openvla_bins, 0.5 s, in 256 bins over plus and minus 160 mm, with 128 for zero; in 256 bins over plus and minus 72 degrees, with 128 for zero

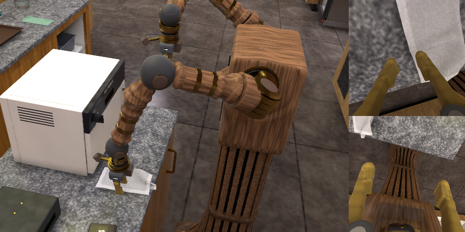R -29 -165 1311, -8 81 59, 19 -57 80, 100. L -187 245 1268, -4 70 71, 17 -70 70, 31. Camera 1007, 8 -81 -58

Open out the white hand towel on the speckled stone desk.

128 128 128 128 128 128 255 131 139 152 118 123 126 69
